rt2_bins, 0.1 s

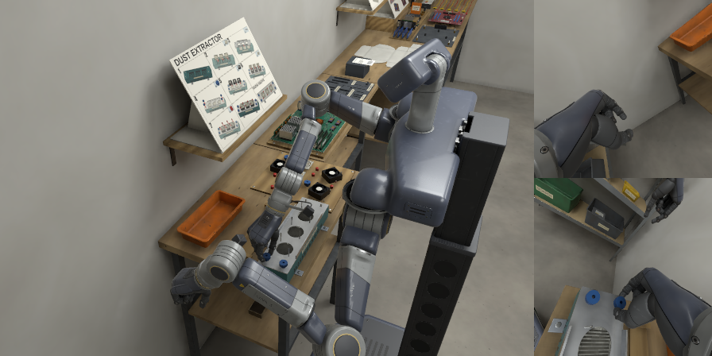R 366 182 71, -1 0 -100, 30 95 0, 10, tips 14 29 124, 16 63 126, 6 45 62, -10 43 56, -22 41 51. L 418 466 153, -1 0 -100, -100 1 1, 11, tips 15 -29 125, 15 -65 126, 7 -44 74, -10 -40 66, -21 -39 60. Base. Camera -69 1030 1064, 36 -72 -59, -90 -45 -1

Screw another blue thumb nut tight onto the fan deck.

0 128 128 128 128 128 128 255 128 128 128 128 128 128 128 128 128 128 128 128 128 128 128 128 128 128 128 128 128 228 128 128 128 128 128 128 128 128 128 128 128 128 128 128 128 128 128 128
